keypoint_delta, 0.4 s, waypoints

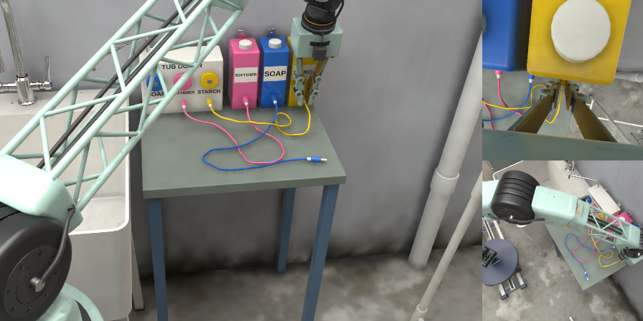R 218 868 1417, -3 99 13, 99 0 16, 13. Base. Camera 926, 2 62 79, 100 -4 0

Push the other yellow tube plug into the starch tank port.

R497500513514500504488499499 B500500500
